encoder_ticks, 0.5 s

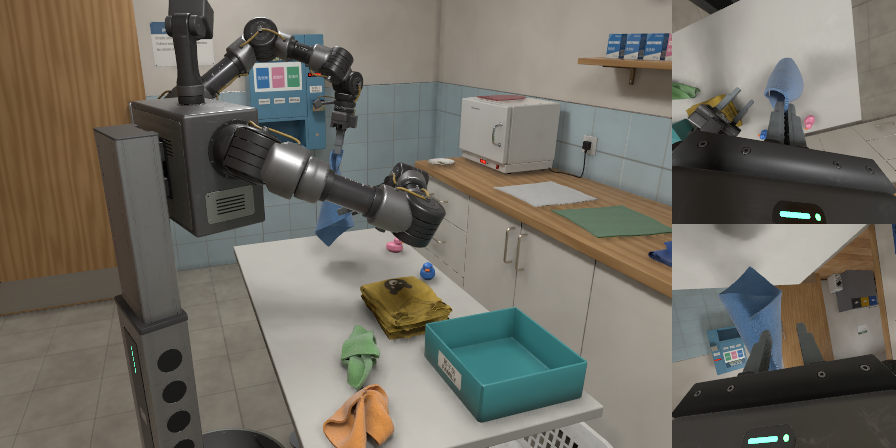R joints 60 34 -66 99 -51 19 50, 492 -23 1033, -13 89 -44, -99 -15 -1, 35. L joints 130 -2 -133 79 -60 55 -65, 546 86 1191, -16 5 -99, 77 64 -9, 3. Torso joints 815. Base. Camera -433 -1229 1533, 56 76 -34, 80 -60 -2
2731,2434,1302,3174,1465,2259,2622,35,3522,2022,530,2946,1369,2676,1312,3,815,0,0,2048

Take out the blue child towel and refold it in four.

2738,2417,1295,3146,1459,2285,2603,35,3519,1989,530,2924,1329,2664,1045,0,815,0,0,2048
